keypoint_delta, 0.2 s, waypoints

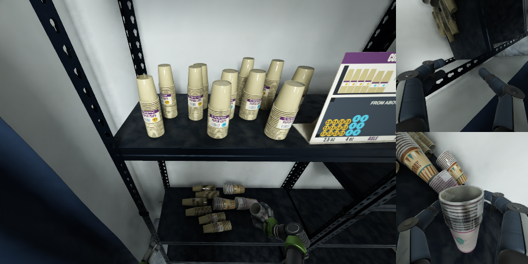R 352 905 408, -16 43 89, 66 -62 42, 69, tips 0 -43 145, 12 43 147, -12 43 147. L -202 841 200, 18 59 79, -42 77 -48, 62, tips 0 40 145, 12 -39 147, -12 -39 147. Base. Head 0 38. Camera 1597, 0 62 79, 100 0 0

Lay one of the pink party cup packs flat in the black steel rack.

R525512491541439548545468491t500516498i500486499m500486499 L501500499496503498499496503t500500500i500499500m500499500 B500500500
